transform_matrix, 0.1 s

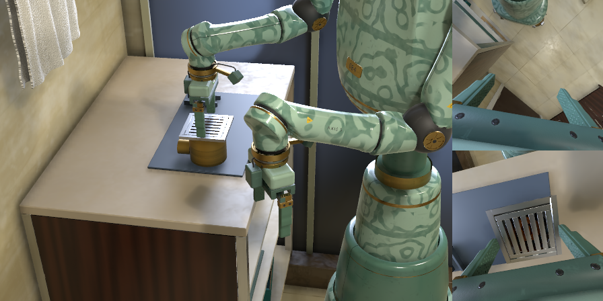R 360 -313 113, 0 0 -100, 53 85 0, 104. L 387 142 164, 0 0 -100, 0 100 0, 110. Base. Camera 837 1184 1048, -28 -79 -55, -93 36 -4
right matrix: -0.851 0.525 0.001 0.360 0.525 0.851 -0.002 -0.313 -0.002 -0.001 -1.000 0.113; gripper: 0.104
left matrix: -1.000 0.000 -0.001 0.387 0.000 1.000 0.000 0.142 0.001 0.000 -1.000 0.164; gripper: 0.110
base: 0.000 0.000 0.000

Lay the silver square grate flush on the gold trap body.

right matrix: -0.851 0.526 0.002 0.356 0.526 0.851 0.000 -0.310 -0.002 0.001 -1.000 0.138
left matrix: -1.000 0.000 0.000 0.387 0.000 1.000 0.000 0.142 0.000 0.000 -1.000 0.164
